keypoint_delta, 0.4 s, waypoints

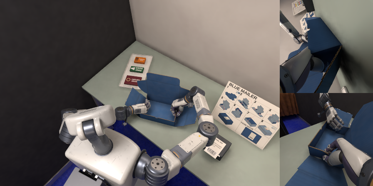R 84 1304 728, -13 93 -34, -94 -1 34, 0, tips 16 41 123, 21 52 125, 5 54 124, -12 46 120, -28 50 109. L -117 1303 829, 31 44 84, -94 0 35, 0, tips 16 -42 123, 22 -54 125, 5 -53 126, -13 -53 121, -27 -50 109. Base. Camera 1352, -10 81 58, 99 12 0

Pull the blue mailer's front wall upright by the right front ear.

R502502501511500496495500502t500492500i501510501m500507500r499510500l500510500 L498521501501491505501491505t505464478i496522489m500511494r501504498l500499500 B500500500
